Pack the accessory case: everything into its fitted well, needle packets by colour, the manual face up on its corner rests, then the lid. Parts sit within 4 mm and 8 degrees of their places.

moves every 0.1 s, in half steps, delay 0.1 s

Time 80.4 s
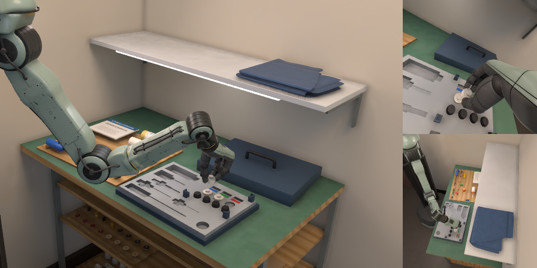C524 R523682567489599509576502565025t520532649i531576650m508577649r486552568e433660543

R566536448498514499500
R540544469
R516544487498504499500
R504528498
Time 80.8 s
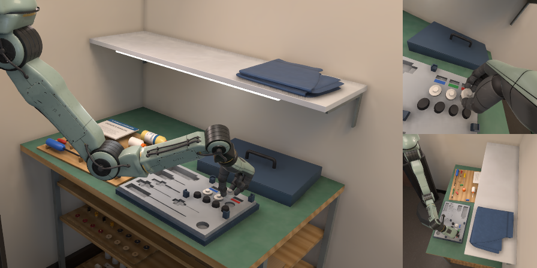C524 R535689557488599510580503559025t520532649i531576650m508577649r486552568e438656540

hold
hold
Rt502511498m499496499
hold
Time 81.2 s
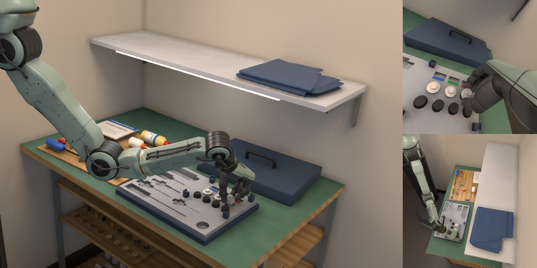C524 R535692557489599509581503559025t520532649i531576650m508577649r486552568e437657540

hold
R499508502
R500516500t501507498i499496499m500497499
R502516501
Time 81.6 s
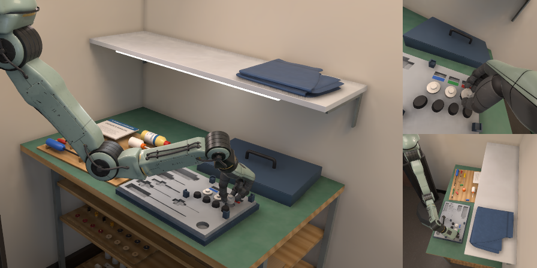C524 R535692557489599509581503559025t520533649i531576650m508577650r486552568e437657540

R503510499
R502504497
R502500497499500497500
R500502500494500491500
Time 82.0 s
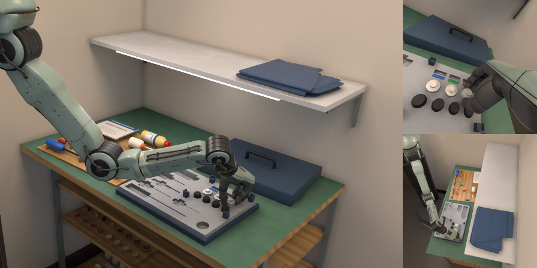C524 R535695557489599509581503559026t520532648i531577650m508577650r486552568e437657540

R495502504489500488500
R494502506489500488500
R494502506491500489500
R498500503494500494500
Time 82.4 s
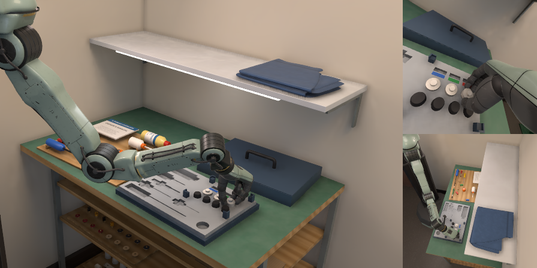C524 R535695557497600503581501559026t520532648i531577650m508577650r486552568e433660542

hold
R500500500
hold
Rt500506499i499497499m500498499
R500502500t500502500i500499500m500499500
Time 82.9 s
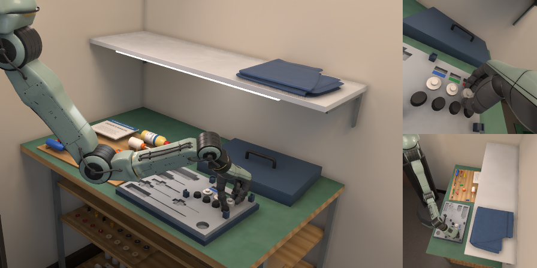C524 R535695558499600500581500559026t520532648i531577650m508577650r486552568e431661543

R500504500t500499500i500501500m500501500
hold
Rt500499500i500501500m500501500
Rt500499500i500501500m500501500
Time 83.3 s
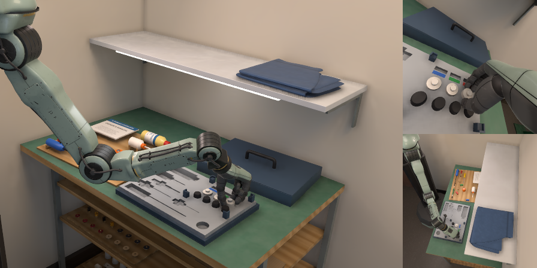C524 R535695558500600501581500559028t520531648i531578650m508578650r486552568e431661543

Rt500497500i500504500m500503500
Rt500496500i500504500
Ri500504500
R500498500t501497500i500503500
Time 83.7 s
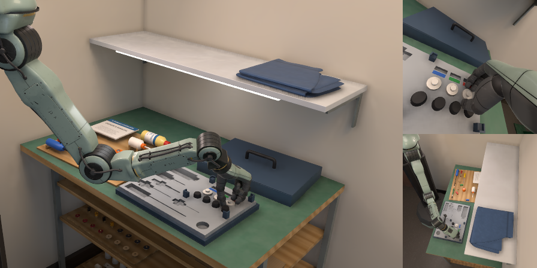C524 R535695558499600501581500559034t520528648i531581650m508581650r486552568e431661543

R497480501t501497500
R489456505501498498500t500499500m500502500r500499502
R466444518501490498500t499502500i500501500r500498506
R439448534501482498500t499503500r500499506
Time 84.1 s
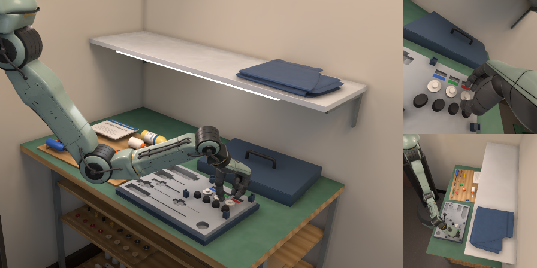C524 R531688559500600501579499561037t520527648i531583650m508583650r486551570e430662543

R421468544503476499500r500499507
R410490549504472501500r500499506
R408500552504470501500i500499500r500498505
R408502552504470501500
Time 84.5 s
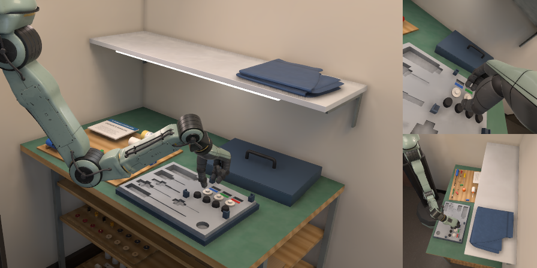C524 R515683568502600503568497574035t520529648i531584650m508583650r486549578e423666545

R406502551503470502500
R405502553503470502500
R406502551504470501500
R406502551504470501500
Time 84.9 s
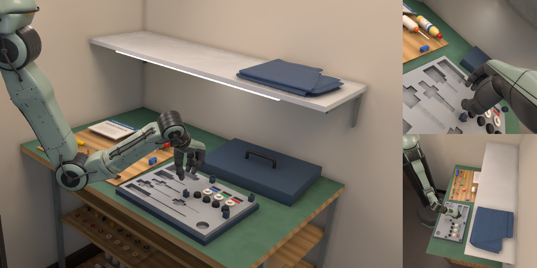C524 R492683581502600506547494588035t520529648i531583650m508583650r486548579e408673548

R406500551504470501500
R406500551503470502500
R406502551503470502500
R407502554506470502500
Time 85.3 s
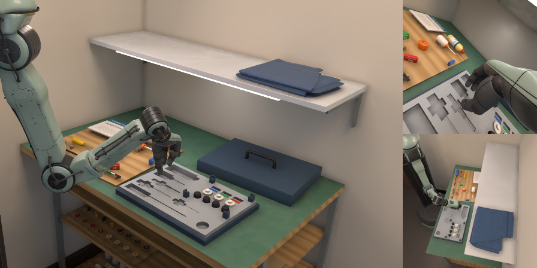C524 R474683591501600508529492595035t520529648i531583650m508583650r486548579e400676550

R407502554506470502500
R406500551504470501500
R406500551504470501500
R408502552504470501500
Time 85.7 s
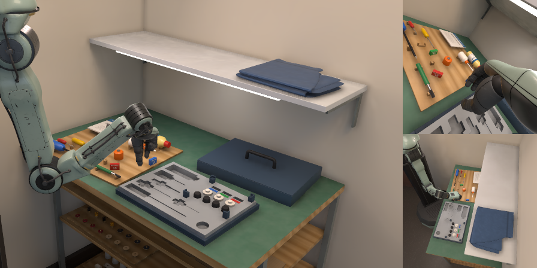C524 R451683604500599511505489599035t520529648i531583650m508583650r486548579e386678551

R408502552504472501500
R412506550502472501500
R435518536493480500500
R463530523487488498500
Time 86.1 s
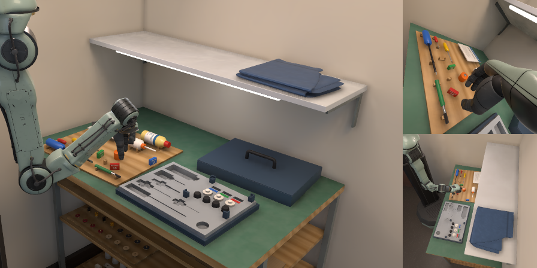C524 R435685613499599510487490599035t520529648i531583650m508583650r486548579e380679550

R484528513487494498500
R497520505488498499500
R501512503
hold
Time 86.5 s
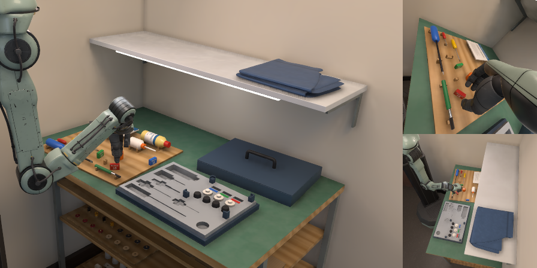C524 R432690615500600500483500599035t520529648i531583650m508583650r486548579e379679551

R500500500500500500500
hold
R500500500
hold
R497502501t500501500i500498500m500498500
R491512503500502500500t500504500i500495500m500495500
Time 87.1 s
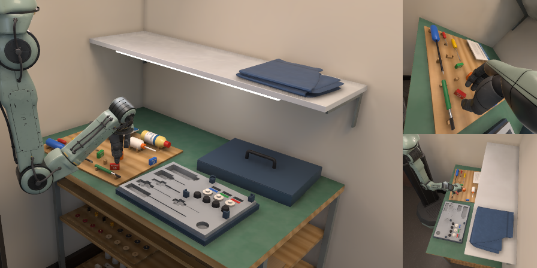C524 R432690615500600500483500599035t520529648i531583650m508583650r486548579e378679551

R485522509
R486532507500502500500t500504500i500497500m501496500
R492534504t500499500i500499500m501500500
R497522501t500503499i500498499m500498499r500501499
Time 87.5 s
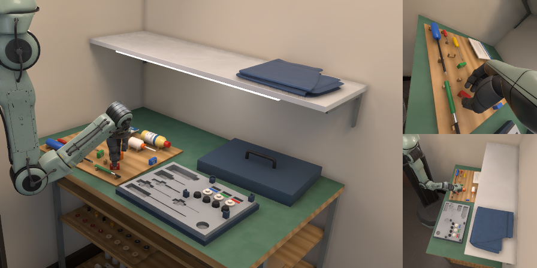C524 R429697617500600500484500599026t520533648i531578650m508578650r486548579e374679548

Rt499500500i500499500m500499500r500501500
Rt499499500i500501500m499500500r500500501
Rt500502500i500499500m500499500r501500500
Rt500500501i500499500m500499500r500500501
R502504501t500503500i500496500m500496500
R502508501t500504500i500496500m500496500
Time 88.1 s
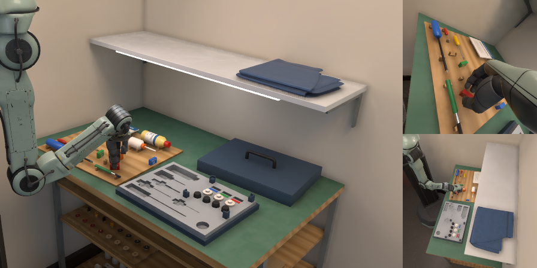C524 R429698617500600500484500599023t520534648i531576650m508577649r487549580e373679547

R500506500t500505500i500496500m500496500
Ri500496500m500496500
Rt500504500i500496500m500496500r500500499
Rt500504500i500496500m500495500
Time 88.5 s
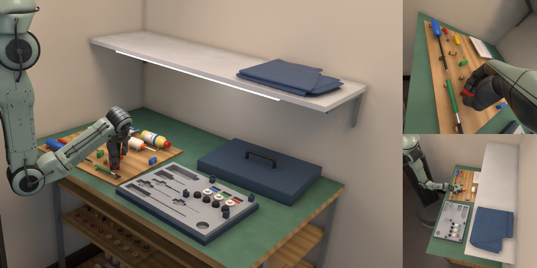C524 R429699617500600500484500599013t520539649i531571650m508571650r486549580e373679547

Rt500504500i500496500m500495500
Rt500501500i499500500m500500499
Rt500505498i499499499m500499499r500500499
Rt501509497i499497498m500497498r500500496
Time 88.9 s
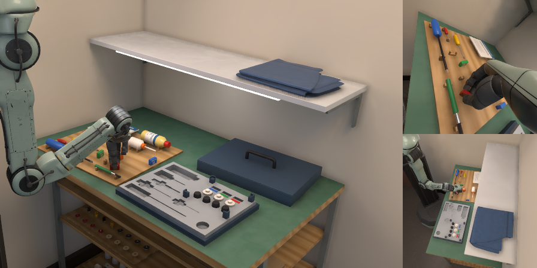C524 R429699617500600500484500599009t520540649i531569650m508568650r486549579e373679547

R500498500t501510497i499495498
R500492500m500495498r500500496
R500476500r500500497
R504456498500502500500r500500497
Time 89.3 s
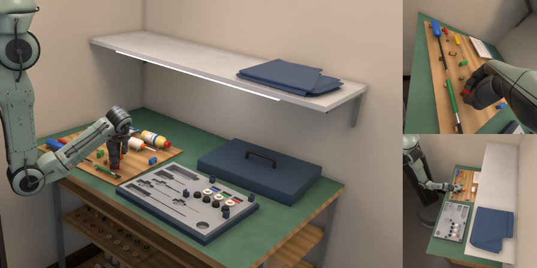C524 R429698617500600500484500599008t520542648i530569649m508569650r486549575e373679547

R524436489501506498500m499496498r500501497
R544428481501510498500
R568446470502514497500r500501497
R586472461503518495500
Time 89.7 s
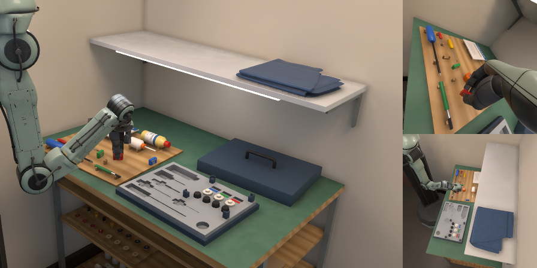C524 R434685615501600501489499599008t520542648i530569649m508568649r486550571e380678551

R595490455503520495500r500501497
R597496454502520494500
R598500457502520494500
R598502457503522492500
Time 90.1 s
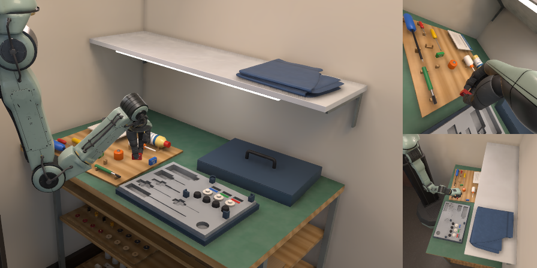C524 R454681605505600504503496600008t520542648i530569649m508568649r486551568e390677553

R596502456503522492500
R596500456503522492500
R598500457503522492500
R598500457503520492500
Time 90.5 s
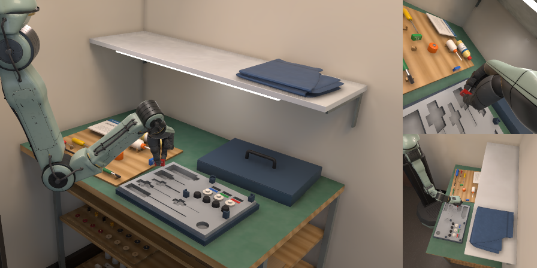C524 R475681596510599505519493598008t520542648i530569649m508568649r486551568e400676552

R596500456503520492500
R596502456503522492500
R599502455503522492500
R598500457503522492500
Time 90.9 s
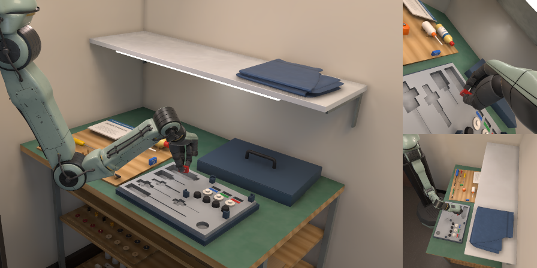C524 R499682585515599506535489593008t520542648i530569649m508568649r486551568e413671549

R596500456503522492500
R596502456504522491500
R596500456504522491500
R595502457503522492500
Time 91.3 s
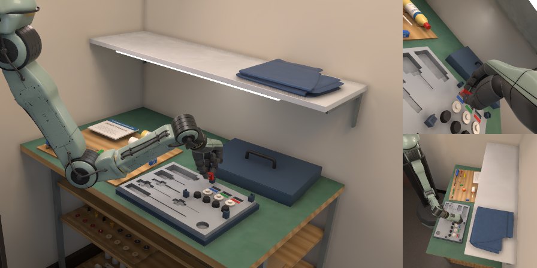C524 R518682577520598506547485587008t520542648i530569649m508568649r486551568e420668547

R591514460503520492500t500509497i500496499r500501500
R582526463503518492500
R551536477502512494500
R521538490501506496500
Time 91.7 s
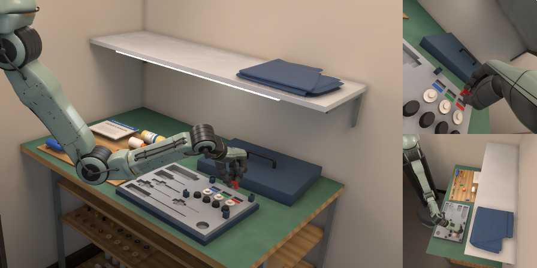C524 R540685567525597506560480578008t520542648i531569650m508569649r486552568e430662543

R504526498
R500512500
hold
hold
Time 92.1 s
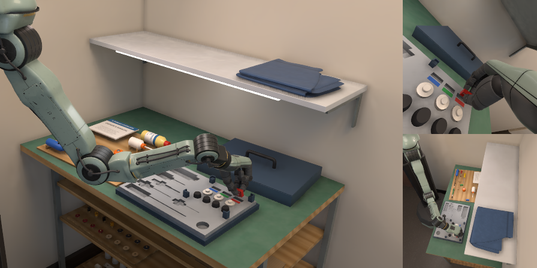C524 R541690566526596506560479577008t520542648i531569650m508569649r486552568e429663543

hold
R502508501
R502516501
R500516500
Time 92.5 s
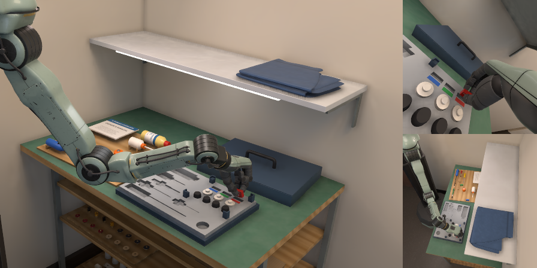C524 R541690566526596505560479577008t520542648i531569650m508569649r486552568e429663544

R498510499
R496504499
R494502501499500502500
R499500502499500509500
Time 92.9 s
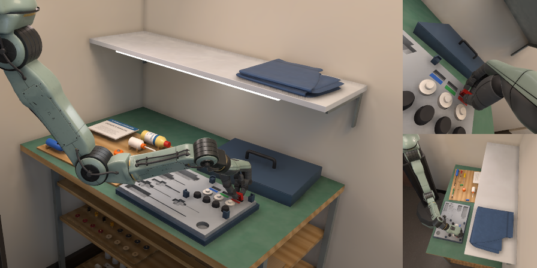C524 R541693566526596505560479577008t520542648i531569650m508569649r486552568e428663544

R504500501497500515500
R506502502498502518500
R506502502498502518500
R506502502496502517500
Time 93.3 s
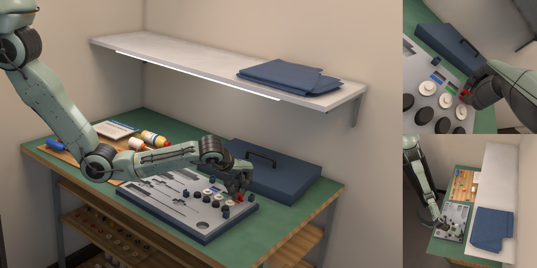C524 R541694566516599504563487577008t519542648i531569650m508569649r486552568e434659544

R506502502496500517500
R506502502496500517500
R506502502496500517500
R504502501
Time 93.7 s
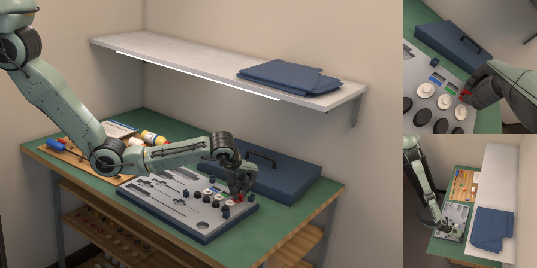C524 R542694567504600501564496577008t519542648i531569650m508569649r486552568e440655544

R503500499501502503500
hold
hold
hold
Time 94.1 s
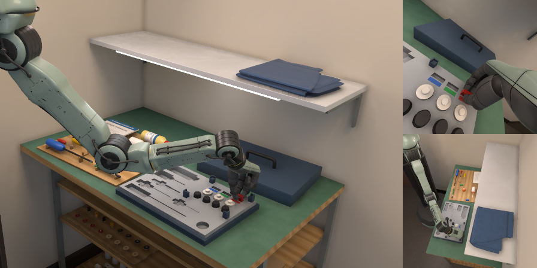C524 R542694567500600501565500576008t519542648i531569650m508569649r486552568e442653544

hold
R500504500t500504499i500498499m500498499
R502508501t499500500i500499500m500499500
Rt500499500i500501500m500501500
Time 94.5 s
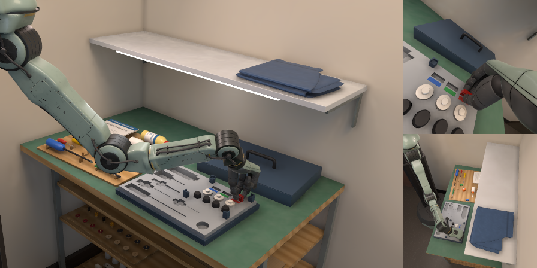C524 R542695567500600501565499576008t519542648i531569650m508569649r486552568e442653544

hold
Rt500499500i500502500m500501500
Ri500502500m500501500
Rt500498500i500502500m500502500
